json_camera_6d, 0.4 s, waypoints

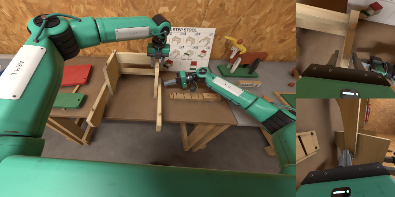R 112 -92 677, -93 18 33, -38 -46 -80, 0. L 53 -201 638, 1 49 87, 100 5 -4, 46. Base. Camera 537, 0 -63 -78
{"right": {"position": [0.112, -0.092, 0.677], "rotation": [-0.005, 0.867, -0.499, -0.377, -0.464, -0.802], "gripper": 0.000}, "left": {"position": [0.053, -0.201, 0.638], "rotation": [0.065, -0.868, 0.492, 0.998, 0.052, -0.041], "gripper": 0.046}, "base": [0.000, 0.000, 0.000]}

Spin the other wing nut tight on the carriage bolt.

{"right": {"position": [0.101, -0.093, 0.677], "rotation": [-0.006, 0.866, -0.499, -0.376, -0.465, -0.802], "gripper": 0.000}, "left": {"position": [0.053, -0.198, 0.641], "rotation": [0.066, -0.869, 0.490, 0.998, 0.053, -0.040], "gripper": 0.046}, "base": [0.000, 0.000, 0.000]}
